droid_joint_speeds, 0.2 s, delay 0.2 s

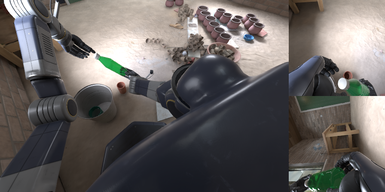R joints 6 49 127 40 19 -111 -8, 545 -281 341, 26 67 69, 96 -13 -24, 53, tips 16 12 124, 21 79 125, 3 81 125, -13 76 122, -27 76 109. L joints -26 81 -5 38 13 -94 58, 612 -146 530, -29 -53 -80, -88 -18 43, 56, tips 15 -12 124, 21 -82 126, 4 -82 125, -12 -83 122, -27 -85 109. Torso joints 20. Camera 81 -46 864, 35 -33 -87, -68 -73 0

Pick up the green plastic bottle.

[0.00, 0.00, 0.00, 0.00, 0.00, 0.00, 0.00, 0.60, 0.000, -0.006, 0.000, 0.004, 0.006, 0.001, 0.000, 0.000, 0.000, 0.000, 0.000, 0.000, 0.000, 0.000, 0.000, -0.11, -0.19, -0.03, 0.07, -0.04, 0.13, 0.10, 0.55, 0.000, -0.010, 0.000, 0.000, 0.009, 0.000, 0.000, -0.002, 0.000, 0.000, 0.005, 0.000, 0.000, 0.000, 0.000, 0.000]
